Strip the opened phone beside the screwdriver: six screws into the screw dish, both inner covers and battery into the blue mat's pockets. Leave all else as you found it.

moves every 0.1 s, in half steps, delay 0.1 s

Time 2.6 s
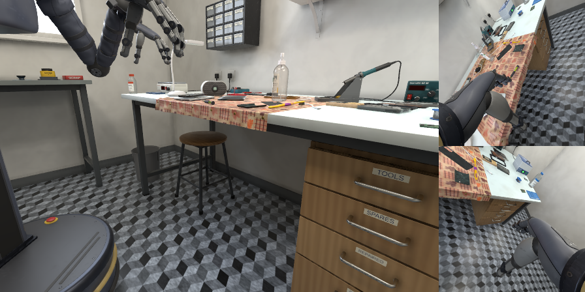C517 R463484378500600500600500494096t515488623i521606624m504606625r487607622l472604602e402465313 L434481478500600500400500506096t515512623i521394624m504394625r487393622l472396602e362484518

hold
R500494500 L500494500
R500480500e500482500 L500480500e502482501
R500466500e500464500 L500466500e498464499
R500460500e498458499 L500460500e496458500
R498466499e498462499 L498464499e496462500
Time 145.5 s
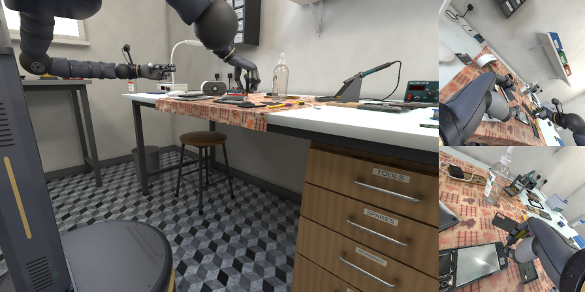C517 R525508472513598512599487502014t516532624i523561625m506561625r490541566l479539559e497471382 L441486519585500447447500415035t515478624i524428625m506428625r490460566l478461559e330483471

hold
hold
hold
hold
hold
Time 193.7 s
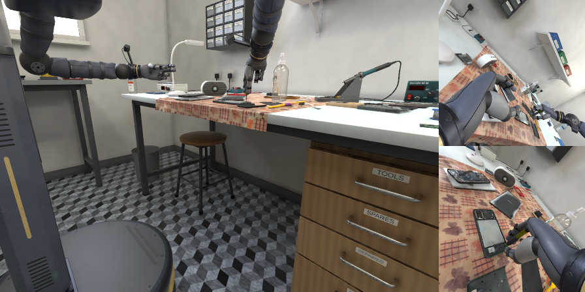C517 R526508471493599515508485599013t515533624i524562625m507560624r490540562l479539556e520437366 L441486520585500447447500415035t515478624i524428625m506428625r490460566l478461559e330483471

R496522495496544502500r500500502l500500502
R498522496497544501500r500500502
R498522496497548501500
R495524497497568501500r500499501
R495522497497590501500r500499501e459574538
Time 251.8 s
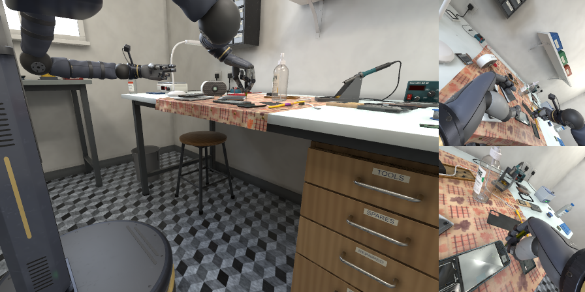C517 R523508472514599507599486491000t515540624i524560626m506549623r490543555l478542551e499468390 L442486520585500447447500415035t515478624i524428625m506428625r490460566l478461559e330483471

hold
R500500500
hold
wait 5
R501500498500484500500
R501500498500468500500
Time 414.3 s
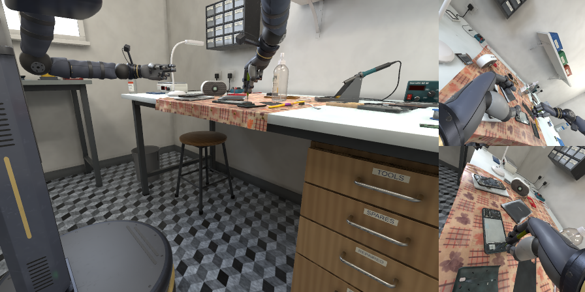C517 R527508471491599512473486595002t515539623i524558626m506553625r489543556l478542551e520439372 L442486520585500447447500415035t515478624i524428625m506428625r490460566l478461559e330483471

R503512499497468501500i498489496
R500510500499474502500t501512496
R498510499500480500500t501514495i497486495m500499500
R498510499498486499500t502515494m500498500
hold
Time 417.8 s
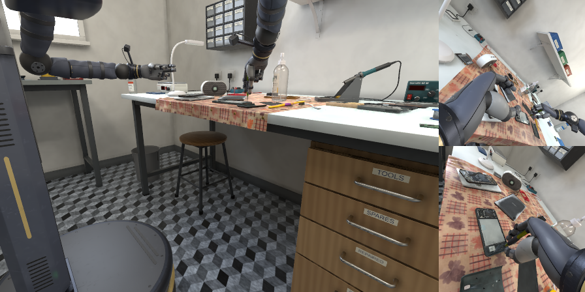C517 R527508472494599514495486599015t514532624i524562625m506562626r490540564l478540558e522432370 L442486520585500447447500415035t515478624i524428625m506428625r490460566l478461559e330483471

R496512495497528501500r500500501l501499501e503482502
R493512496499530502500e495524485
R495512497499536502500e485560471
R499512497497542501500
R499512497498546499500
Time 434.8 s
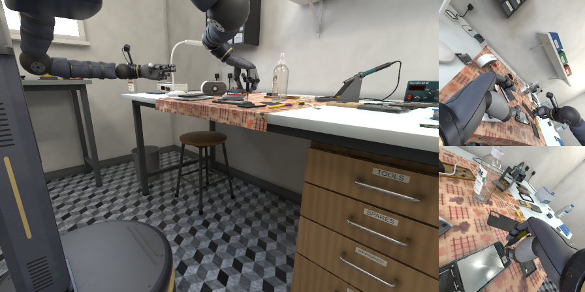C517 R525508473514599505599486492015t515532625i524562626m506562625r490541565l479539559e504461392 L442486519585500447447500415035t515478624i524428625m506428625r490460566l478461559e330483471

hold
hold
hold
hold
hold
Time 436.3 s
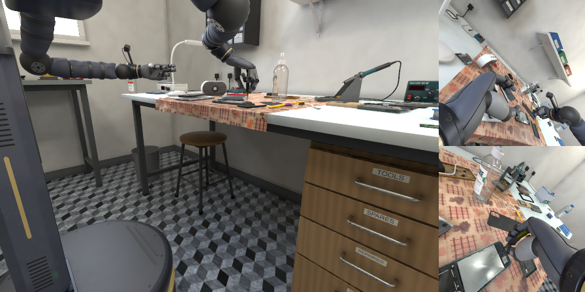C517 R525508473514599505599486492005t515538624i524558625m506557624r490541564l479539558e504461392 L442486520585500447447500415035t515478624i524428625m506428625r490460566l478461559e330483471

R499510497500492500500t502516494i498491497r500500497l501501497
R500510496499486502500t502517493i498490496m499493497r500500497
R500510496499478502500l500500498
R500510496499468502500r500500497l500500498
R502510494499462502500l500500498
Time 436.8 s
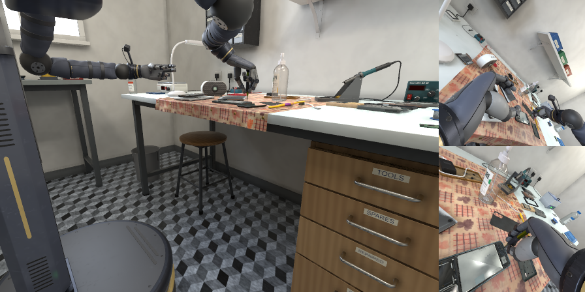C517 R525508473514599507599486505003t516539623i524558625m506556624r490541560l479540555e505460389 L442486520585500447447500415035t515478624i524428625m506428625r490460566l478461559e330483471

R502510494499458502500
R503510495499454502500m500495498r500501498l500501498e521480452
R503510495497454501500e522476455
R503510495498454499500e519478455
R503510495500454500500t501517494r499501499l500501499
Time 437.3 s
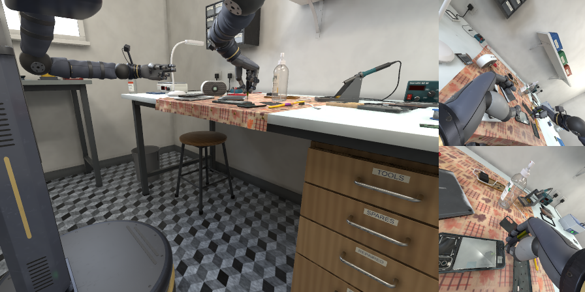C517 R525508472510599511589486544003t516539623i524558625m506555624r490541557l478541552e511456377 L442486520585500447447500415035t515478624i524428625m506428625r490460566l478461559e330483471

R503510495499456502500
R503510495499456502500
R505510496499454502500
R505510496499454502500
R505512496499456502500e515466484
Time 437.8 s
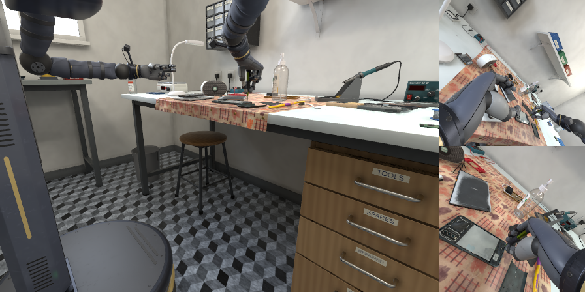C517 R526508472504599515562486577003t516539624i524558625m506555624r490542556l478542551e515449367 L442486520585500447447500415035t515478624i524428625m506428625r490460566l478461559e330483471

R505512496498456499500e517460492
R503512495498454499500
R504512498499454502500t500516493i498489496m500496498r500501499
R504512498499458502500
R505512496497462501500e511466516
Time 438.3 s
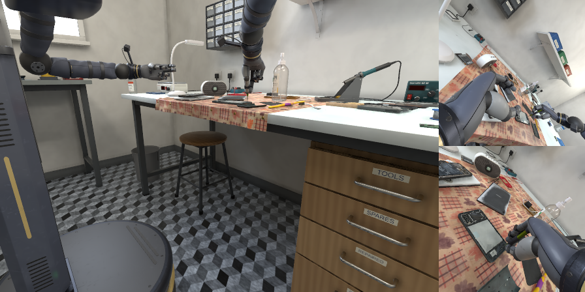C517 R526508471498599515525486596003t516539624i524558625m506555624r490542556l478542551e520438365 L442486520585500447447500415035t515478624i524428625m506428625r490460566l478461559e330483471

R507512497497462501500e503490514
R506510499498464499500
R504510498500462500500
R506510499500458500500
R506510499500456500500
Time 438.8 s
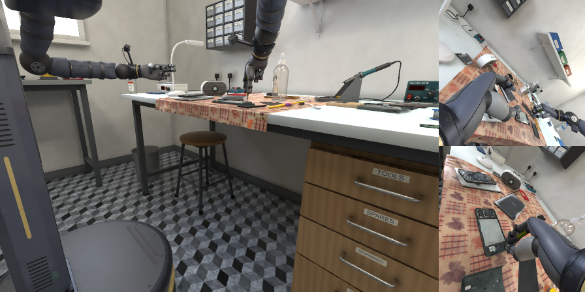C517 R527508471493599513490486598002t515539623i524558625m506555624r490543556l478542551e521436368 L442486520585500447447500415035t515478624i524428625m506428625r490460566l478461559e330483471

R503510499498454499500
R502510501498456499500
R502510501499462502500
R503510499499470502500
R502510501498478499500
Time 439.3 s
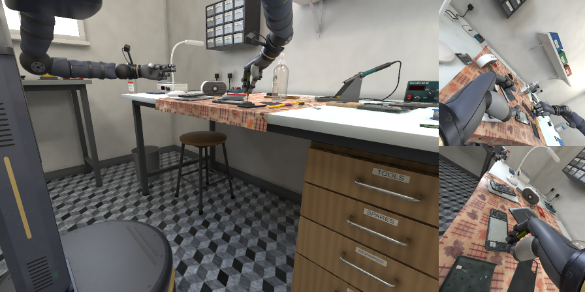C517 R527508472488599510454486588002t515540623i524558625m506554624r490543556l478542551e518442377 L442486520585500447447500415035t515478624i524428625m506428625r490460566l478461559e330483471

R500510500498484499500t500509497i499493498m500498499
Rt500501500i500499500m500499500
Rt500498500i500502500m500501500
Rt501497500i499503500m500503500
Rt500497500i499503500m500504500
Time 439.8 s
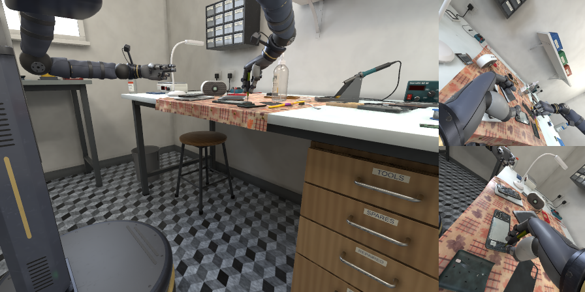C517 R527508472488599509446486583005t515538624i525560626m505556624r490543556l478542551e517443381 L442486520585500447447500415035t515478624i524428625m506428625r490460566l478461559e330483471

hold
Ri500501500
Rt500499500r500500501l500500501
R499512497498514499500t500498501m500502501r500499504l500499504
R498512496498546499500t500497501r500497505l500499503e511490445
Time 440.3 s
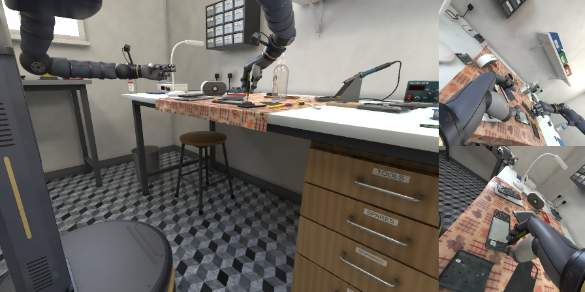C517 R527508472488599509447486584011t515535624i524563626m505559624r490543556l478542551e517443381 L442486520585500447447500415035t515478624i524428625m506428625r490460566l478461559e330483471

R497512493498568499500m501502501r500498506l501498505e517474433
R495510492500560500500t500498500r500500504l500500503e515466450
R496512495502542501500m501501500r500500504l500500503e512466477
R497512498499534502500m500501500l500500502e510468492
R497512498497532501500r500500502
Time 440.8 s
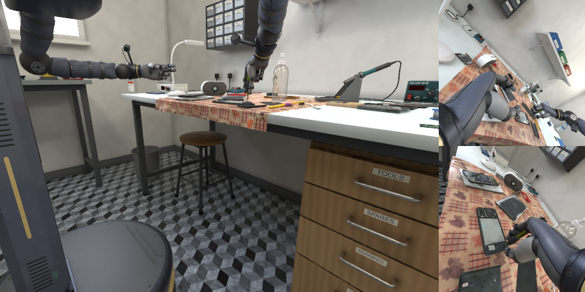C517 R527508471494599514492486599015t515532624i524563626m507561625r490540564l478540557e521435370 L442486520585500447447500415035t515478624i524428625m506428625r490460566l478461559e330483471

R496512495499532502500e506478499
R494512494499532502500r500500501l501500501e499502490
R494512498499536502500e490538482
R496512500498542499500e480566475
R499512497498544499500l500499501e477568480
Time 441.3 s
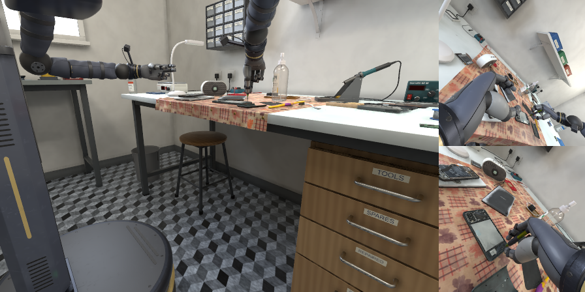C517 R526508471497599515524486596016t515532624i524563626m506562625r490540566l479540559e521433367 L442486520585500447447500415035t515478624i524428625m506428625r490460566l478461559e330483471

R499512497498544499500
R498512499497554501500
R497512501499578502500
R496512502500594500500e465564554
R493512503498598499500e462558578
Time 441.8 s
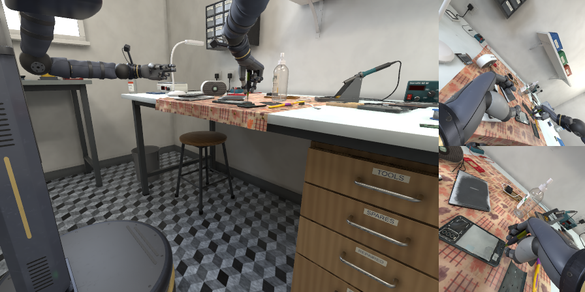C517 R526508471505599514573487568016t515532624i524563626m506562625r490540566l478539560e515450367 L442486519585500447447500415035t515478624i524428625m506428625r490460566l478461559e330483471

R494512506498598499500e457550596
R496510507498600499500e451542606
R495510504497580501500e454528589
R496510500497540501500
R499510497497512501500
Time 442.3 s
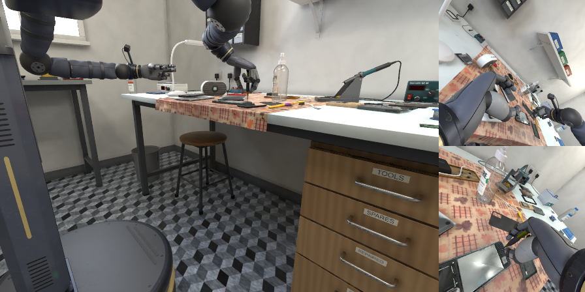C517 R525508473514599506599486494016t515532624i524563626m506562625r490540566l478539560e504461390 L442486520585500447447500415035t515478624i524428625m506428625r490460566l478461559e330483471

hold
hold
hold
hold
hold
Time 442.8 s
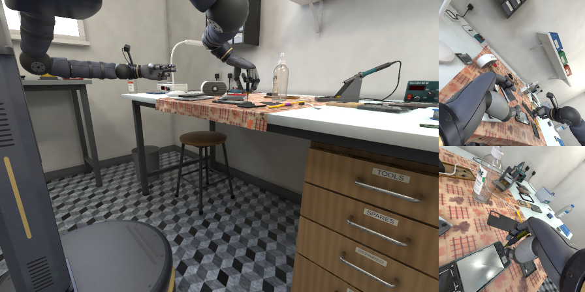C517 R525508472514599505599486492016t515532624i524563626m506562625r490540566l478539560e503461392 L442486520585500447447500415035t515478624i524428625m506428625r490460566l478461559e330483471

hold
Rt500505500i500494500m500496500
hold
Ri500494499m500495500
Rt500501500i499497499m500500499
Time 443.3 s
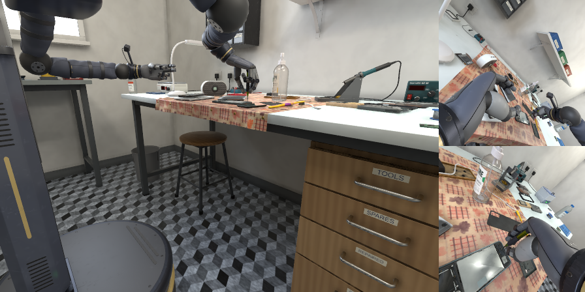C517 R525508472514599505599486492008t515536624i524559626m506559625r490540566l478539560e503461392 L442486520585500447447500415035t515478624i524428625m506428625r490460566l478461559e330483471

Rt501506498i498495498m500498499r500500499l501500499
Rt502514495i498492497m500495497r500500497l501500497
Rt502518493i498489496m499492497
Rt502516494r500500497l501501497
R498510499500496500500t502517494i498488496r500500497l501501497
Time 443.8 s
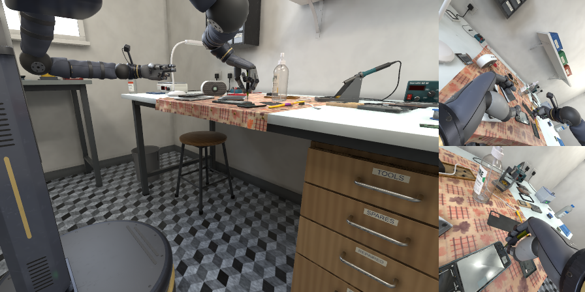C517 R525508473514599505599486492003t515539623i524558625m506555624r490540563l479539557e503461392 L442486520585500447447500415035t515478624i524428625m506428625r490460566l478461559e330483471

R498510499500492500500i497488496
R498510499499484502500r500500497l500500498
R501510498499474502500t502517493r500501497l500500498
R502510497499466502500
R500510496499460502500t502516494i498487495r500501498l500501498
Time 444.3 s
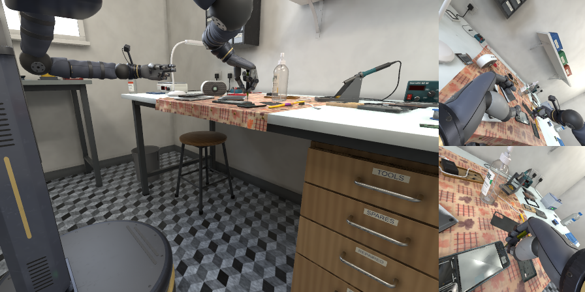C517 R525508473514599507599486507002t515539624i524558626m505554623r490541559l479540553e505461388 L442486520585500447447500415035t515478624i524428625m506428625r490460566l478461559e330483471

R502510497499456502500e523484453
R502510497499454502500e523480453
R502510497500454500500t502515494i497489496m501497499r500501499l500501499e520480454
R502510494500454500500t502514494m501498499
R503510495499454502500t502513495i497490496
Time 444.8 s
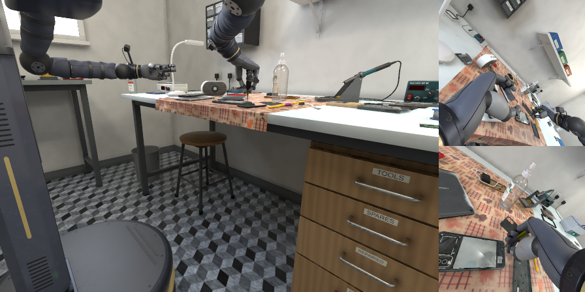C517 R525508472510599512587485546001t515539624i525557626m506554624r490542557l478541551e511456376 L442486520585500447447500415035t515478624i524428625m506428625r490460566l478461559e330483471

R502510497499456502500i497490496m500498499r499501499
R502510497499456502500i497489496
R502510497499454502500t501514495
R502510497499454502500m500497499
R502512497499454502500t501515494i497487495e517464485
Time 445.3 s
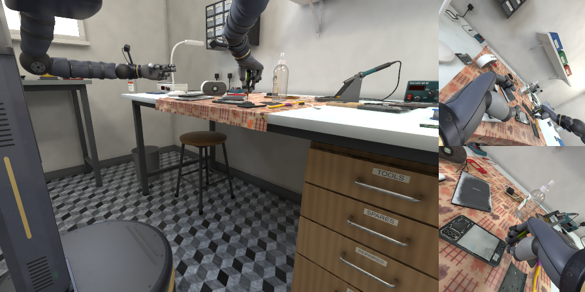C517 R526508472504599515560486578002t515539623i525557626m506554623r490543556l478542551e515450367 L442486520585500447447500415035t515478624i524428625m506428625r490460566l478461559e330483471

R502512497499454502500e519458493
R504512498499454502500t502514495
R502512497499456502500
R502512497497458501500t502513496i496489496
R504512498497460501500t501512496m500498500
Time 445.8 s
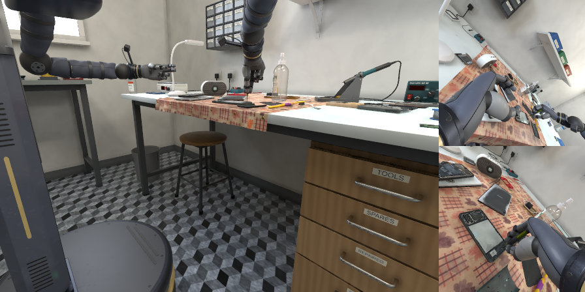C517 R526508472497599515523486596001t515539624i525557626m506554624r490543556l478542551e520438365 L442486520585500447447500415035t515478624i524428625m506428625r490460566l478461559e330483471

R504512498500462500500t501511496i497490496m500499500
R504512498500464500500t501510496i497490496
R504512498497460501500t500509497i498491497m500501501
R504512498497456501500t500508498
R503512499500454500500t500509497
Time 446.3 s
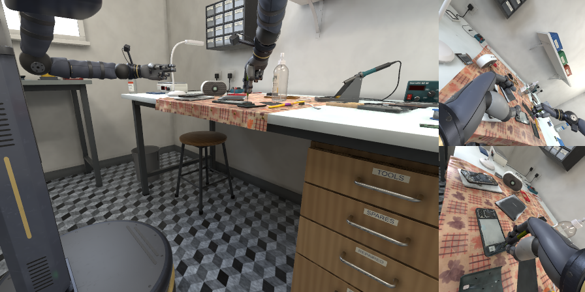C517 R527508472493599513487486598002t515539624i525558626m506554624r490543556l478542551e521436369 L442486520585500447447500415035t515478624i524428625m506428625r490460566l478461559e330483471

R502512501500454500500t500508497
R502512501497458501500t500507498m501501500
R503512499497466501500t501505498i497492497
R501510498500474500500
R501510498500480500500t501504499i498494498
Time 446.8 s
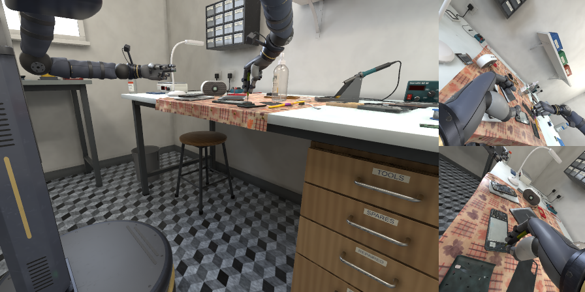C517 R527508472488599509452486587003t514538624i525557626m506555624r490543556l478542551e518442378 L442486520585500447447500415035t515478624i524428625m506428625r490460566l478461559e330483471

R501510498498488499500t500502499i500497499
Rt499500500i501500500m500501500
R498510499t500498500i500502500m500502500
Rt500497500i500503500m500504500e501498503
Rt500496500i499504500m500505501
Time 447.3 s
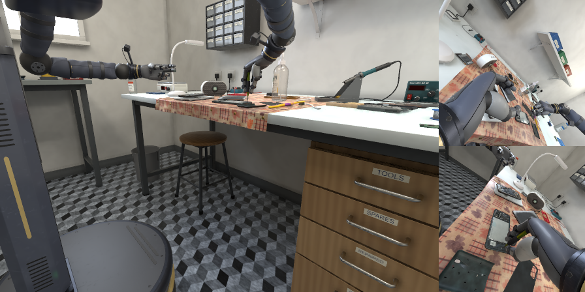C517 R527508472488599509446486583006t514536624i525559626m506556624r490543556l478542551e517442381 L442486520585500447447500415035t515478624i524428625m506428625r490460566l478461559e330483471

Rt500496500i499504499m500506501r500500503l501498502
Rm500505501r500499504l501497503
Rt501498500i499501499m500502500r500498507l500499504
R499512497497526501500l500499503
R499512494497558501500i500499500r500501503
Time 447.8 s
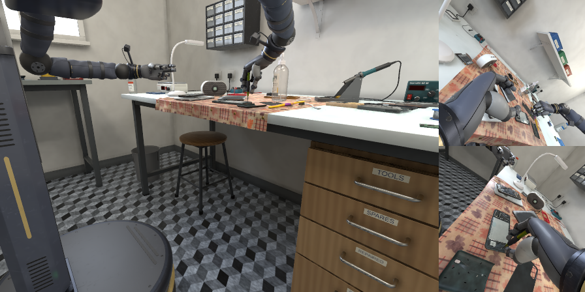C517 R527508472488599509448486585016t515532624i524563625m506563625r490541562l478539555e517442381 L442486520585500447447500415035t515478624i524428625m506428625r490460566l478461559e330483471

R497512491500566500500r500500502l501500502e515474436
R494510494500552500500r500500502l501500502e514468464
R497512498500538500500r500499503e511466486
R498512499500532500500r500500501l500500502e511462498
R498512496499530502500r500499501e509464504
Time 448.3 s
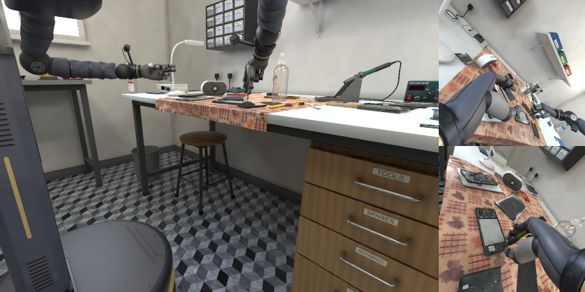C517 R527508472494599514494486599015t515532624i524562625m506562625r490541566l479539558e521434370 L442486520585500447447500415035t515478624i524428625m506428625r490460566l478461559e330483471

R496512495499530502500l500500502e507474504
R493512496497530501500e500500496
R494512498497534501500e491538480
R497512498500538500500e482566472
R499512497500542500500e478570479
